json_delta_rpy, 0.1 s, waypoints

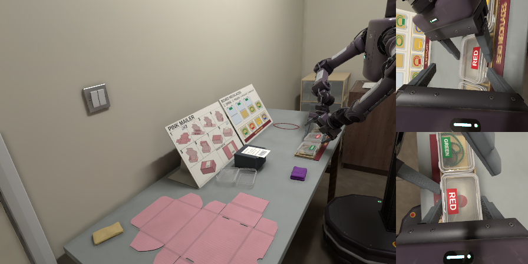R 351 115 39, 23 46 -85, 95 -29 10, 78. L 352 156 77, 53 -56 -64, -67 18 -72, 110. Base. Camera 428 1452 605, 38 -85 -36, -92 -37 -11

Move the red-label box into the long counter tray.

{"right": {"position": {"x": -0.3, "y": -0.2, "z": -0.6}, "rotation": {"roll": -0.8, "pitch": -0.1, "yaw": 0.7}, "grip": 0.93}, "left": {"position": {"x": 0.1, "y": -0.3, "z": 0.8}, "rotation": {"roll": -0.3, "pitch": 0.0, "yaw": -0.2}}, "base": {"forward": 0.3, "left": -0.2, "turn_left": 0.0}}
